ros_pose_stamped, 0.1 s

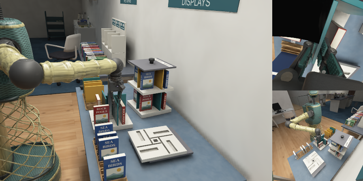R 628 -499 168, 1 1 -100, 100 -9 1, 14. Base. Camera 275 -1562 725, 38 84 -39, 92 -40 4
pose: {position: {x: 0.6281, y: -0.4991, z: 0.1682}, orientation: {x: -0.737, y: -0.676, z: -0.007, w: 0.000}}
gripper: {position: 0.0137}
base: {forward: 0.0000, left: 0.0000, turn_left: 0.000}

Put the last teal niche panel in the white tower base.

pose: {position: {x: 0.6282, y: -0.4985, z: 0.1926}, orientation: {x: -0.737, y: -0.676, z: -0.007, w: 0.000}}
